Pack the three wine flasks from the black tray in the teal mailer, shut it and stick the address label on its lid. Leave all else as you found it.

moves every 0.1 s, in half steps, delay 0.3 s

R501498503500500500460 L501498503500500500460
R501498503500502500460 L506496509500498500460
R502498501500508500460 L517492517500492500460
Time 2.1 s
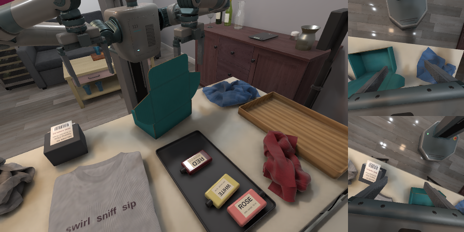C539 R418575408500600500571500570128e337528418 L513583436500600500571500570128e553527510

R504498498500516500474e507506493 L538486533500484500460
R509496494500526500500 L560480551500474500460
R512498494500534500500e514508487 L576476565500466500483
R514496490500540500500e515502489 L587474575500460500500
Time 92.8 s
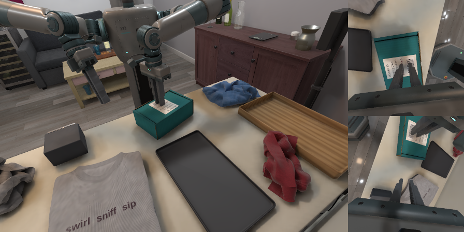C539 R433585380531591471564458436022e335512432 L478607406502600498429503570018e541525462

hold
hold
hold
hold
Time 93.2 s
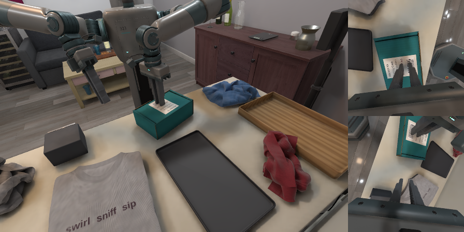C539 R433585380531591470564458436022e335512432 L478607406503600497429505570018e541524462

hold
R503498502
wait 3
L502498504
L504486505
L508468510
L517448517
L537440538e537464535
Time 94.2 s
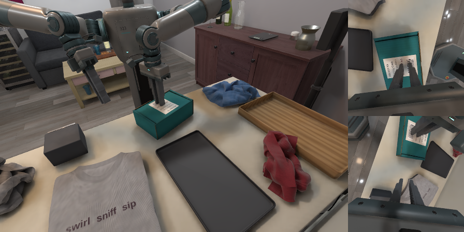C539 R433585380531591470564458436022e335512432 L478607406503600496429505570018e541524462

L557442559502500501500e560464551
L574446576e578468566
R503498502 L584450585503500502500e588476576
L589452589503500502500e591482583
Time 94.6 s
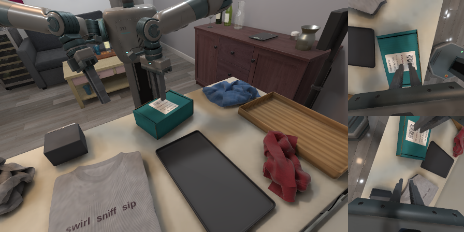C539 R433585380531591471564458436022e335512432 L481600409504600496429505570018e544520465

L590452592505500503500e588488588
L585454588e582492589
L580458582505500503500e573498585
L562466565
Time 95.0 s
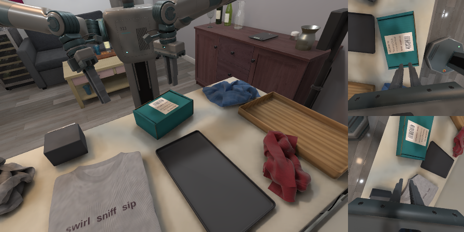C539 R434585380531591470564458436022e335512432 L495591423502600497429504570018e559514478

L545476548
L523486526
hold
hold
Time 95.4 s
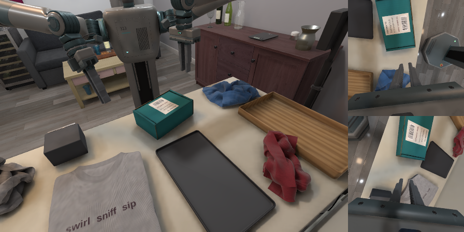C539 R434585380531591470564458436022e335512432 L509584437500600499429501570018e572513494

hold
hold
hold
hold
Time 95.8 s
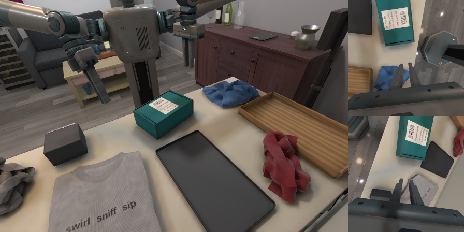C539 R434585380530591470564458436022e335512432 L512582440500600500429500570018e575513498

hold
hold
hold
hold
